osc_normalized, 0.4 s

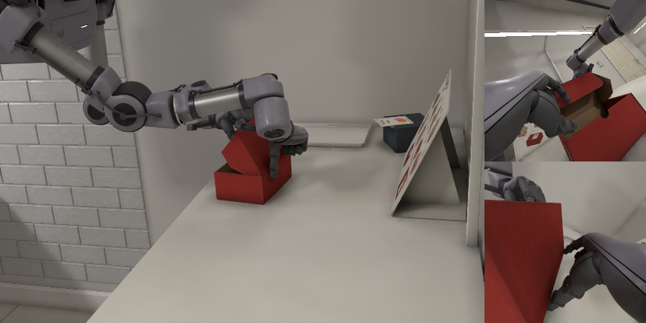R 583 -8 74, -13 30 -94, 23 94 27, 64, tips 15 -7 125, 25 100 126, 5 43 74, -11 40 66, -27 38 59. L 478 66 110, 57 -63 -53, -43 33 -84, 24, tips 15 -20 124, 23 -75 126, 5 -43 74, -11 -40 66, -27 -38 60. Base. Camera 852 -1404 588, -24 91 -34, 97 23 -8

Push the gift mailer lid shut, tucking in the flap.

[-0.070, -0.047, 0.090, 0.438, -0.206, 0.282, -0.33, 0.000, 0.000, 0.000, 0.000, 0.000, 0.000, 0.000, 0.000, 0.000, 0.000, 0.000, 0.000, 0.000, 0.000, 0.000, 0.000, 0.000, 0.000, 0.000, 0.000, 0.000, 0.52, 0.000, 0.000, 0.000, 0.000, 0.010, -0.006, 0.000, 0.000, 0.000, 0.000, 0.000, 0.000, 0.000, 0.000, 0.000, 0.000, 0.000, 0.000]
